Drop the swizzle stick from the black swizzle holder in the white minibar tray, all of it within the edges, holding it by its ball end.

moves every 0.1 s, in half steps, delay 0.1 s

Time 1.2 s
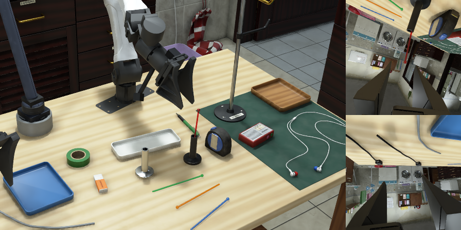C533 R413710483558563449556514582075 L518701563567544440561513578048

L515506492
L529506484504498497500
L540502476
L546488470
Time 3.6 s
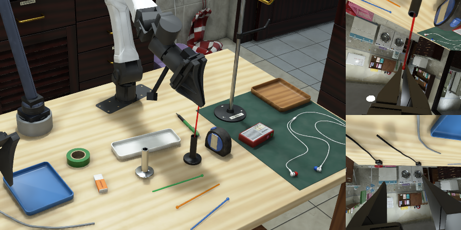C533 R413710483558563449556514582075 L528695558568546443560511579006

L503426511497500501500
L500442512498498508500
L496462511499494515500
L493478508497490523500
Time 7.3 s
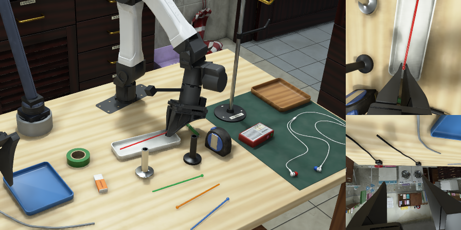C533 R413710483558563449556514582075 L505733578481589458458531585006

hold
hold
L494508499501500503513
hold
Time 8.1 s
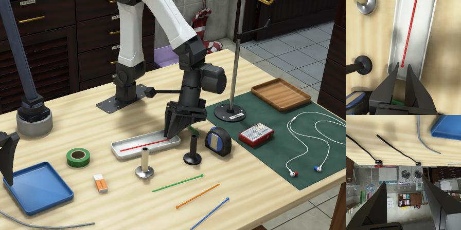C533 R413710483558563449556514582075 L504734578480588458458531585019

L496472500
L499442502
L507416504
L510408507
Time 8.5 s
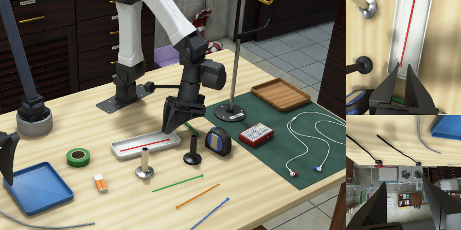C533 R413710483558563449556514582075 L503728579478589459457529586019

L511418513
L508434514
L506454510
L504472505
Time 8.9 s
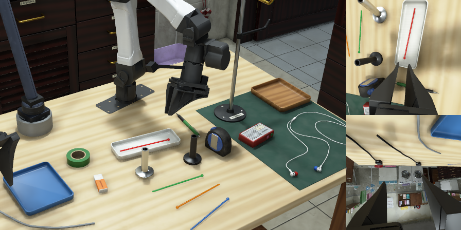C533 R413710483558563449556514582075 L505715581479589459458529586019

hold
hold
L504488497496500498540
L503486499496500498540
L503488499496500498540
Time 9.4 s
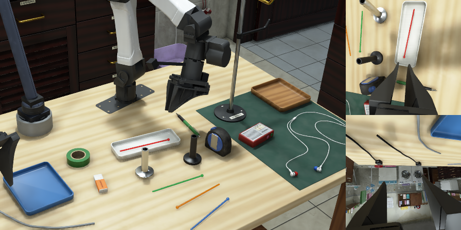C533 R413710483558563449556514582075 L505714581478589459457529586028

L504488497496500498526
hold
hold
hold
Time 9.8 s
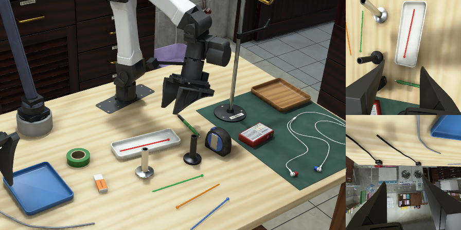C533 R413710483558563449556514582075 L505714582479589459457529586075

hold
hold
hold
hold
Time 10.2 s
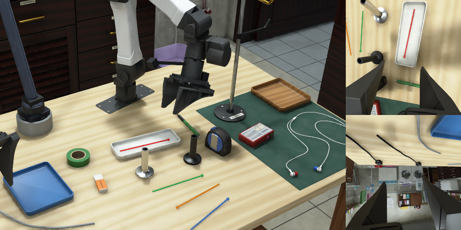C533 R413710483558563449556514582075 L505714582479589459457529586075

hold
hold
hold
hold
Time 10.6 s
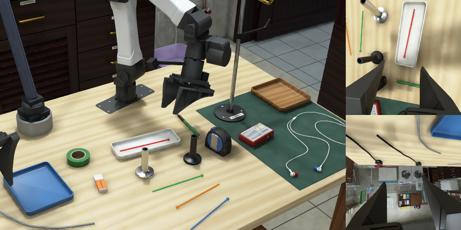C533 R413710483558563449556514582075 L505714582479589459457529586075

done
